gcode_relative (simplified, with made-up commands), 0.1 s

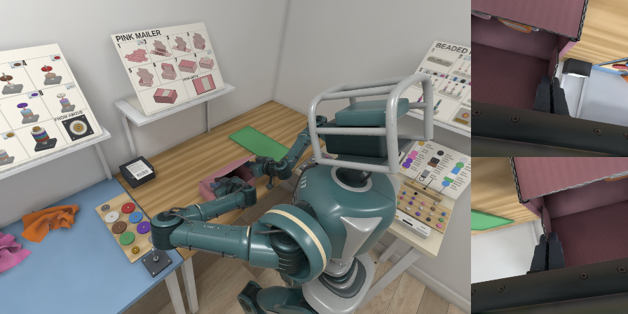R 461 -105 927, 89 -1 -45, 2 100 2, 2. L 464 98 931, 89 -2 -45, 1 100 -1, 2. Base. Camera -52 540 1663, 52 -56 -65, -70 -71 5

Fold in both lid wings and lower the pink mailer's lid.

T1 G91 G1 X0.0 Y0.0 Z0.0 A0.0 B0.2 C0.0 S0.1
T2 G91 G1 X0.3 Y-0.5 Z0.2 A0.0 B0.0 C0.0 S0.1
